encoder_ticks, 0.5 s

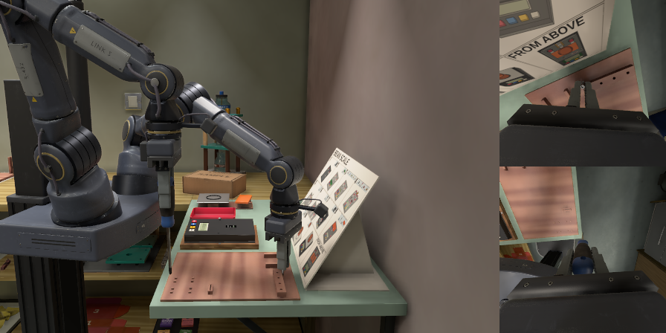R joints 9 0 1 120 -23 59 -7, 330 -297 227, 0 0 -100, 20 -98 0, 33. L joints -47 86 -41 52 29 62 3, 549 -122 31, 0 0 -100, -31 -95 0, 8. Torso joints 568. Base. Camera 616 -1023 443, -16 97 -19, 99 17 1
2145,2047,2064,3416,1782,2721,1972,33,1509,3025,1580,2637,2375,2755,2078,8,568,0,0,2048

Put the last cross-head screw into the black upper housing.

2145,2046,2065,3416,1782,2721,1972,0,1482,2975,1559,2665,2379,2789,2070,0,567,0,0,2048
